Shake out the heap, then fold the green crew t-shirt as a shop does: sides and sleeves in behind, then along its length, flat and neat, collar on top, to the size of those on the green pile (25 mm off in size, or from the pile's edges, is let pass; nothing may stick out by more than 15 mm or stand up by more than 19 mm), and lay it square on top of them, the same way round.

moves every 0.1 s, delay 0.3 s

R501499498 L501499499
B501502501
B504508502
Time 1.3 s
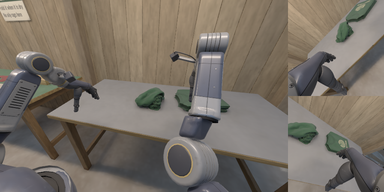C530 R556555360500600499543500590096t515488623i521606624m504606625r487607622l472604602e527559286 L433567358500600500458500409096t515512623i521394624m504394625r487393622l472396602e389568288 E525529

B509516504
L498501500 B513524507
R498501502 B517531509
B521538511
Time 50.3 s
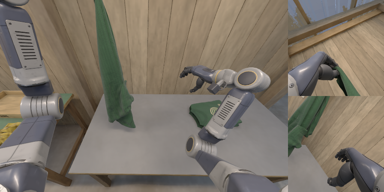C543 R555575360477587543457451576071t515504624i521590625m504589625r487590621l473590609e558611295 L459487379539544581481590461000t515458625i521447626m503452626r488453622l472452609e419562310 E500542

R513500485503500502500 L505463498507499497500
R510500489502500501500 L503472498506500497500
R507500492502500501500 L502480498504500498500
R503500495 L500490498502500499500
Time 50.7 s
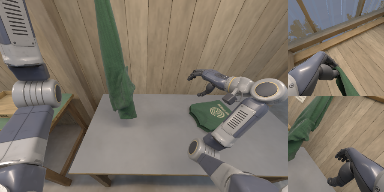C543 R562575353473583548459445573071t515504624i521590625m504589625r487590621l473590609e560614292 L462467379541532585486595471000t515458625i521447626m503452626r488453622l472452609e422550311 E500542

hold
L499499498
R500499499
hold
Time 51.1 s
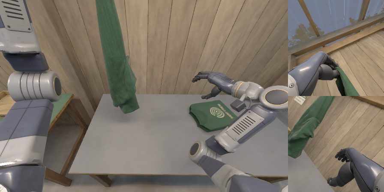C543 R565575350472582551460442571071t515504624i521590625m504589625r487590621l473590609e561615291 L463458379542526587489597477000t515458625i521447626m503452626r488453622l472452609e425544311 E500542

hold
hold
hold
hold
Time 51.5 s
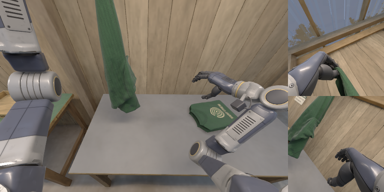C543 R565575350472582550460442571071t515504624i521590625m504589625r487590621l473590609e562615291 L463458379542526587489597477000t515458625i521447626m503452626r488453622l472452609e425544311 E500542

hold
hold
hold
hold
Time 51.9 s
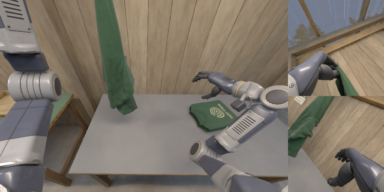C543 R565575350472582550460442571071t515504624i521590625m504589625r487590621l473590609e562615291 L463458379542526587489597477000t515458625i521447626m503452626r488453622l472452609e425544311 E500542

hold
hold
hold
hold
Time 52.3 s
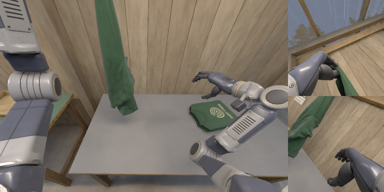C543 R565575350472582550460442571071t515504624i521590625m504589625r487590621l473590609e562615291 L463458379542526587489597477000t515458625i521447626m503452626r488453622l472452609e425544311 E500542

hold
hold
hold
hold
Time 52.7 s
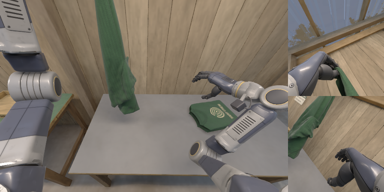C543 R565575350472582550460442571071t515504624i521590625m504589625r487590621l473590609e562615291 L463458379542526587489597477000t515458625i521447626m503452626r488453622l472452609e425544311 E500542

hold
hold
hold
hold
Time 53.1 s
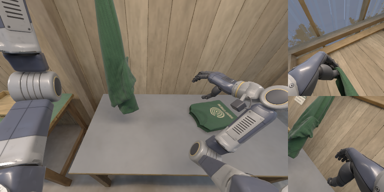C543 R565575350472582550460442571071t515504624i521590625m504589625r487590621l473590609e562615291 L463458379542526587489597477000t515458625i521447626m503452626r488453622l472452609e425544311 E500542

hold
hold
hold
hold
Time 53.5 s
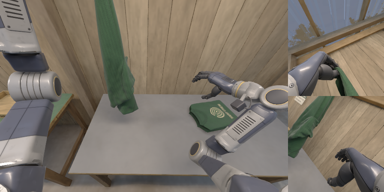C543 R565575350472582550460442571071t515504624i521590625m504589625r487590621l473590609e562615291 L463458379542526587489597477000t515458625i521447626m503452626r488453622l472452609e425544311 E500542

hold
hold
hold
hold
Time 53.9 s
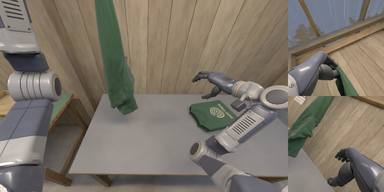C543 R565575350472582550460442571071t515504624i521590625m504589625r487590621l473590609e562615291 L463458379542526587489597477000t515458625i521447626m503452626r488453622l472452609e425544311 E500542

hold
hold
hold
hold
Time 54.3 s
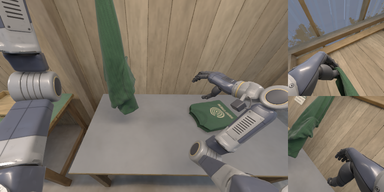C543 R565575350472582550460442571071t515504624i521590625m504589625r487590621l473590609e562615291 L463458379542526587489597477000t515458625i521447626m503452626r488453622l472452609e425544311 E500542

hold
hold
hold
hold
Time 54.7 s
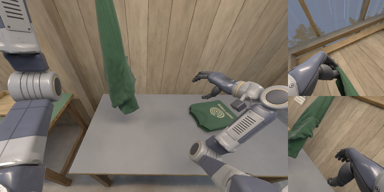C543 R565575350472582550460442571071t515504624i521590625m504589625r487590621l473590609e562615291 L463458379542526587489597477000t515458625i521447626m503452626r488453622l472452609e425544311 E500542

hold
hold
hold
hold
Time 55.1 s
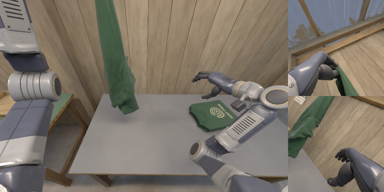C543 R565575350472582550460442571071t515504624i521590625m504589625r487590621l473590609e562615291 L463458379542526587489597477000t515458625i521447626m503452626r488453622l472452609e425544311 E500542

hold
hold
hold
hold
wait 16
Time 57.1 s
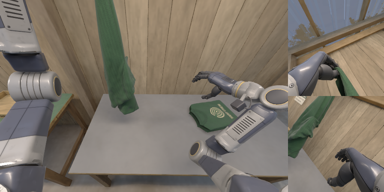C543 R565575350472582550460442571071t515504624i521590625m504589625r487590621l473590609e562615291 L463458379542526587489597477000t515458625i521447626m503452626r488453622l472452609e425544311 E500542

hold
hold
R499501498499500502500t500507500i500493500m500495500r500494500l499495500 L501501497500502500500
R499503498498501504500m500490500 L502502496500503500500
R498505498497502506500t500506500i500493500m500495500r500495500l499495500 L502504496499505501500
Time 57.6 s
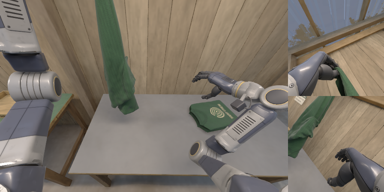C543 R565575350472582550460442571071t515504624i521590625m504589625r487590621l473590609e562615291 L463458379542526587489597477000t515458625i521447626m503452626r488453622l472452609e425544311 E500542

R498506498496502507500t500505500i500495500m500495500r500495500l500496500 L503505495499508502500
R497508499496502509500t501509500i500495500m500499500 L504506494499509502500
R496509499495503511500t500502500i500498500m500498500 L504507493499510501500
R496510498495503511500t500509499i500495500m500497499 L505508493499511501500
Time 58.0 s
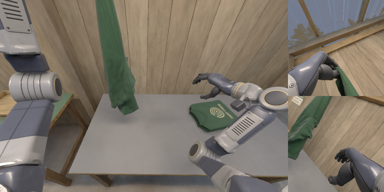C543 R565576350468581548464442574057t515510624i521583625m504582625r487584621l472585609e561616290 L464459378546527585487596477000t514458625i521447626m503452626r488453622l472452609e425545311 E500542

R496510498495503511500t500498500i500501500m500499500 L505508493499511502500
R497510498494503511500 L505508494499511502500
R497510498494503511500 L505507494499511502500
R497510498495503511500 L506507494499511502500
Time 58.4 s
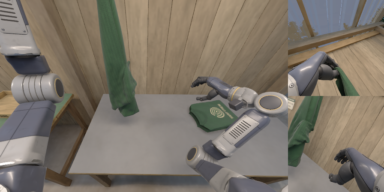C543 R563580350458579544476444579047t515517624i521578625m504580625r487580621l473582609e558619286 L466462375557529577481596478000t514458625i521448626m503451626r488453622l472452609e425547312 E500542

R496510499495503511500e490506491 L506507493499511502500
R496510498494503511500e490505492 L506508493499510502500
R496511498494503511500 L505508493499510502500
R497511498495503511500 L505508494499511502500
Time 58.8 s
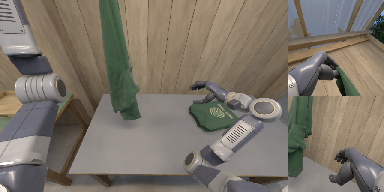C543 R561585349446575539489448585050t515514624i521579625m504580625r487580621l473582609e555622282 L469466373568532566475595480000t514458625i521448626m503451627r488453622l472452609e427547312 E500542

R497510498495503511500 L505507494499511502500
R496510498495503511500 L506507494499511502500
R496511498494503511500 L506507493499511502500
R496511498494503511500 L506508493499510502500
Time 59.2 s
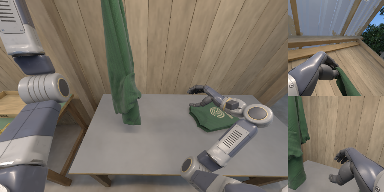C543 R559590349436568536502455589051t515514624i521580625m504580625r487580621l473582609e552625277 L471470371577535553469593483000t514458625i521448626m503451627r488453622l472452609e428548313 E500542

R497511498495503511500 L506508494499510502500
R497511498495503511500 L506507494499511502500
R496511498495503512500 L506507494499511502500
R496511498494503512500 L506508494499511502500
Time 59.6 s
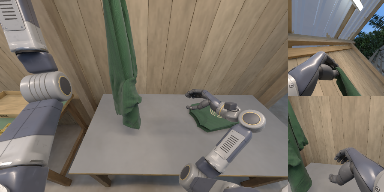C543 R557594349427559534513464592051t515514624i521580625m504580625r487580621l473582609e549628271 L474474368583539540464592487000t514458625i521448626m503451627r488453622l472452609e430547313 E500542

R496510498494503511500 L506508494499511502500
R496510498495503511500 L506507494499510502500
R496511498495503511500 L506507494499510502500
R496511498495503511500 L506508493498511502500
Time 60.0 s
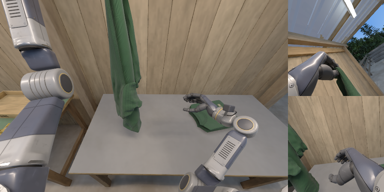C543 R555599348419548533523475594051t515514624i521580625m504580625r487580621l473582609e548630264 L477478366588542525459591492000t514458625i521448626m503451627r488453622l472452609e433544313 E500542

R496511498495503511500 L507508493498511502500
R496510498495502510500 L506507494499509502500
R497508498496502508500 L505506495500508502500
R497506498497502506500 L504504495500506501500
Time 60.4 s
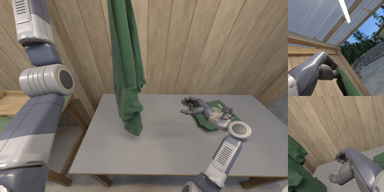C543 R553604348413536533531487594051t515514624i521580625m504580625r487580621l473582609e547632257 L480482364589545509456589497000t514458625i521448626m503451627r488453622l472452609e435540313 E500542

R498504498498501505500 L503503496499504501500
L501501497
hold
hold
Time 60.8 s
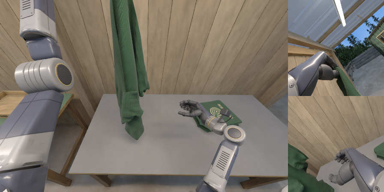C543 R551607348410527534535498594051t515514624i521580625m504580625r487580621l473582609e548633251 L482485362588547498453588502000t514458625i521448626m503451627r488453622l472452609e436536312 E500542

hold
hold
hold
hold
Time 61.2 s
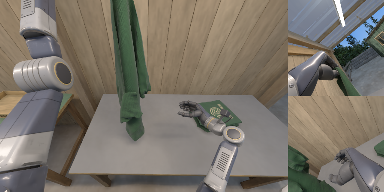C543 R551608348409526534535499594051t515514624i521580625m504580625r487580621l473582609e548633250 L482485361588547496453588501000t514458625i521448626m503451627r488453622l472452609e436535312 E500542

hold
hold
hold
hold
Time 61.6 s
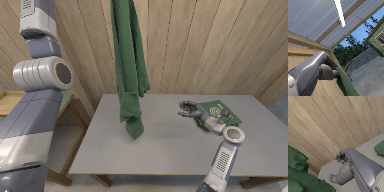C543 R551608348409526534535499594051t515514624i521580625m504580625r487580621l473582609e548633250 L482485361588547496453588501000t514458625i521448626m503451627r488453622l472452609e436535312 E500542

hold
hold
hold
hold
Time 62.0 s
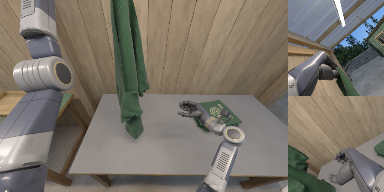C543 R551608348410526534535499594051t515514624i521580625m504580625r487580621l473582609e548633250 L482485362588547496453588501000t514458625i521448626m503451627r488453622l472452609e436535312 E500542

hold
hold
hold
L500500497
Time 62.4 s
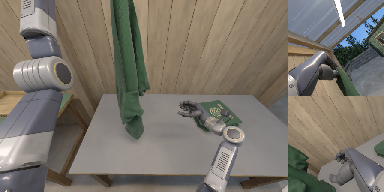C543 R551608348410526534535499594051t515514624i521580625m504580625r487580621l473582609e548633250 L482485362588547496453588501000t514458625i521448626m503451627r488453622l472452609e436535312 E500542

L500500496
hold
hold
hold
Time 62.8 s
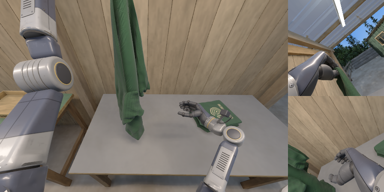C543 R551608348409526534535499594051t515514624i521580625m504580625r487580621l473582609e548633250 L482485361588547496453588501000t514458625i521448626m503451627r488453622l472452609e436535312 E500542

hold
hold
hold
hold
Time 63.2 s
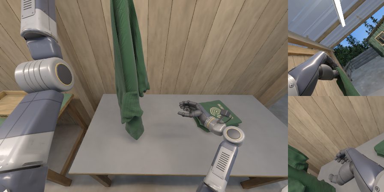C543 R551608348410526534535499594051t515514624i521580625m504580625r487580621l473582609e548633250 L482485361588547496453588501000t514458625i521448626m503451627r488453622l472452609e437536312 E500542

hold
hold
hold
hold
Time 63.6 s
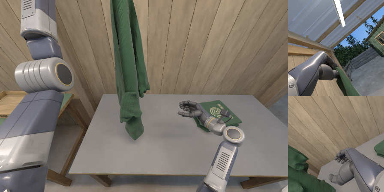C543 R551608348410526534535499594051t515514624i521580625m504580625r487580621l473582609e548633250 L482485361588547496453588501000t514458625i521448626m503451627r488453622l472452609e437536312 E500542

hold
hold
hold
hold
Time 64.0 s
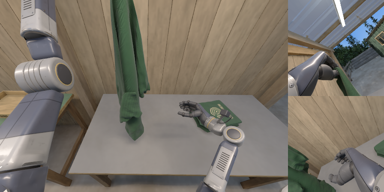C543 R551608348410526534535499594051t515514624i521580625m504580625r487580621l473582609e548633250 L482485361588547496453588501000t514458625i521448626m503451627r488453622l472452609e437536312 E500542

hold
hold
hold
hold
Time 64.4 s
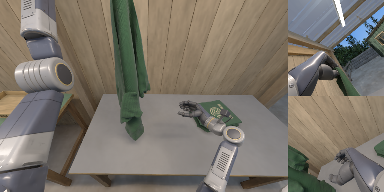C543 R551608348409526534535499594051t515514624i521580625m504580625r487580621l473582609e548633250 L482485361588547496453588501000t514458625i521448626m503451627r488453622l472452609e437536312 E500542

hold
hold
hold
hold
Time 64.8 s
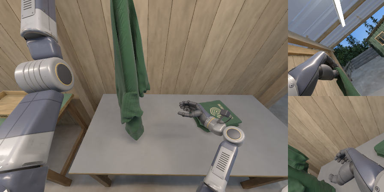C543 R551608348410526534535499594051t515514624i521580625m504580625r487580621l473582609e548633250 L482485361588547496453588501000t514458625i521448626m503451627r488453622l472452609e437536312 E500542

hold
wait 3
R496498500500498500500t500501500r500498500l500498500
R492497501500495500500t500508499i500496500m500498499
R488497503499492501500t500502500i500498500m500498500
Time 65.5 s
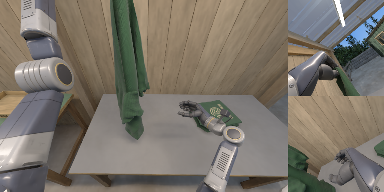C543 R551608348409526534535499594051t515514624i521580625m504580625r487580621l473582609e548633250 L482485361588547496453588501000t514458625i521448626m503451627r488453622l472452609e437536312 E500542

R483496504499489501500t500507500i500496500m500497500
R478496505500487501500t500498501i500500501m500499501
R475496505500485501500
R471496504500484501500i500501500
